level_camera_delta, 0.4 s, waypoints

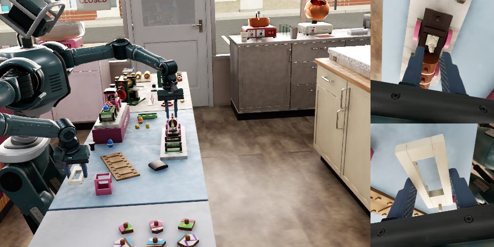R -415 621 1331, -2 93 37, -100 0 -6, 46. L -88 545 1733, 0 100 0, -100 0 -6, 24. Base. Camera 1508, -2 32 95, 100 5 0

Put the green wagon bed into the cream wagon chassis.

R584478592500500500497 L468491577500456501537 B500500500
